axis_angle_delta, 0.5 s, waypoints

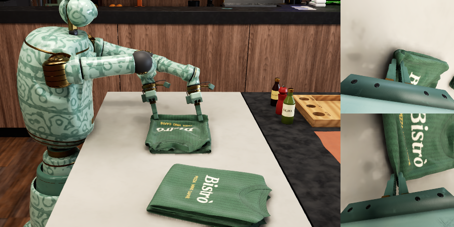R 441 46 44, 21 -33 -92, 0 -94 34, 8. L 645 28 42, 21 -33 -92, 0 -94 34, 8. Base. Camera 494 -1679 728, 1 93 -36, 100 -1 0

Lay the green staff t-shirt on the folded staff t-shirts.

right position: -0.4 -5.9 18.8; rotation: -0.03 0.99 0.12 0.6; gripper: 0.7
left position: -0.4 -5.2 18.2; rotation: -0.87 -0.04 -0.49 0.1; gripper: 0.7
base: 0.0 0.0 0.0
